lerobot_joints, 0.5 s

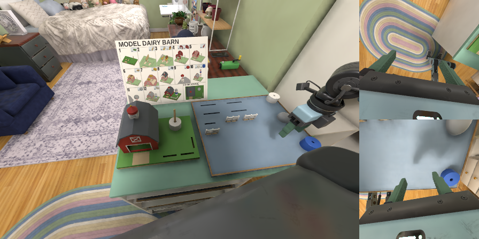R joints 122 101 -94 124 -91 89 24, 328 -490 94, 0 0 -100, -1 -100 0, 64. L joints 152 78 -107 119 103 -100 41, 403 397 205, 0 0 -100, 0 -100 0, 110. Torso joints 379. Base. Head -18 50. Camera 198 -24 477, 61 -20 -77, -31 -95 0
{"right_j1.pos": 122.3, "right_j2.pos": 101.2, "right_j3.pos": -94.3, "right_j4.pos": 124.5, "right_j5.pos": -91.0, "right_j6.pos": 89.4, "right_j7.pos": 23.8, "right_grip.pos": 58, "left_j1.pos": 151.8, "left_j2.pos": 78.1, "left_j3.pos": -107.4, "left_j4.pos": 118.6, "left_j5.pos": 103.0, "left_j6.pos": -99.7, "left_j7.pos": 40.6, "left_grip.pos": 100, "t1.pos": 378.9, "forward.pos": 0.0, "left.pos": 0.0, "turn_left.pos": 0.0, "pan.pos": -18.0, "tilt.pos": 50.0}

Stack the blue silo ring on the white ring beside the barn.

{"right_j1.pos": 120.8, "right_j2.pos": 111.8, "right_j3.pos": -96.5, "right_j4.pos": 116.1, "right_j5.pos": -92.8, "right_j6.pos": 86.0, "right_j7.pos": 5.1, "right_grip.pos": 58, "left_j1.pos": 151.6, "left_j2.pos": 78.1, "left_j3.pos": -107.4, "left_j4.pos": 118.5, "left_j5.pos": 102.9, "left_j6.pos": -99.6, "left_j7.pos": 40.6, "left_grip.pos": 100, "t1.pos": 379.7, "forward.pos": -0.1, "left.pos": -0.1, "turn_left.pos": 0.0, "pan.pos": -18.0, "tilt.pos": 49.9}
